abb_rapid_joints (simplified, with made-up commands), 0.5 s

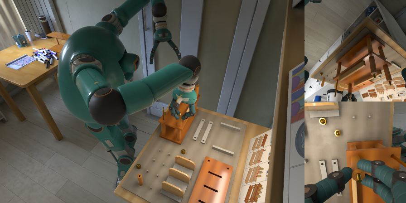R joints 92 86 -75 114 -73 88 74, 388 -303 179, -6 3 -100, -89 44 7, 6, tips 0 -11 145, 12 11 146, -12 13 146. L joints 112 70 -80 133 -72 53 97, 328 34 248, 12 -48 -87, 98 20 2, 126, tips 0 75 145, 12 -74 147, -12 -74 147. Torso joints 484. Base. Camera 323 -867 753, -6 75 -66, 100 4 -5
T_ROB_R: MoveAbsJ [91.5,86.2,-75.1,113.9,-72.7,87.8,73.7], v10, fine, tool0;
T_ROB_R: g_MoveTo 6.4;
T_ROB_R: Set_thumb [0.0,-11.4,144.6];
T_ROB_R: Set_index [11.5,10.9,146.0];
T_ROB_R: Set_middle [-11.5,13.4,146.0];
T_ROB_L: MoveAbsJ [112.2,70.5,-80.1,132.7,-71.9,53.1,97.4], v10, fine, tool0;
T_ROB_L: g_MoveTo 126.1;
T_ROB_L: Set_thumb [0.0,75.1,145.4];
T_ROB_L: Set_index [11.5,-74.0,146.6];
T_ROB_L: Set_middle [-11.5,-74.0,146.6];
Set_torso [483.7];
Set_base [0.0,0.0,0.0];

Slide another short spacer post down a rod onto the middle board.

T_ROB_R: MoveAbsJ [90.9,86.2,-74.7,113.9,-73.0,87.7,73.7], v10, fine, tool0;
T_ROB_R: g_MoveTo 9.7;
T_ROB_R: Set_thumb [0.0,-13.7,144.8];
T_ROB_R: Set_index [11.5,13.2,146.0];
T_ROB_R: Set_middle [-11.5,15.4,145.9];
T_ROB_L: MoveAbsJ [112.2,70.5,-80.1,132.7,-71.9,53.1,97.3], v10, fine, tool0;
Set_base [-0.1,0.2,0.0];
